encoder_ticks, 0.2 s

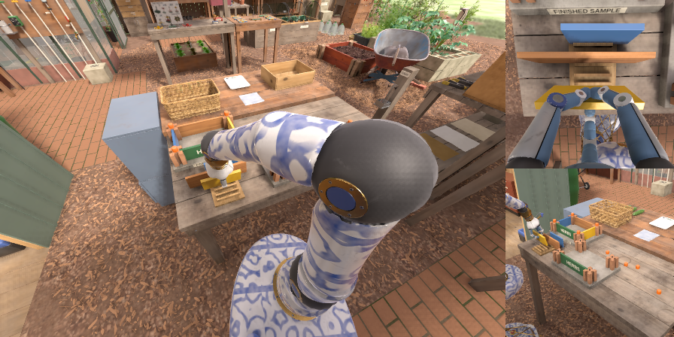R joints -22 4 17 122 -16 35 153, 420 241 125, 36 11 -93, -19 -96 -19, 7, tips 0 -6 146, 6 4 146, -18 11 146. Torso joints 482. Base. Camera 16 146 642, 64 -4 -77, -7 -100 0
1801,2095,2244,3430,1863,2447,3793,7,0,-6,146,6,4,146,-18,11,146,482,0,0,2048

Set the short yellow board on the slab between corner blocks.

1801,2089,2245,3428,1869,2456,3788,0,0,3,142,-4,-2,140,-7,4,141,482,0,0,2048
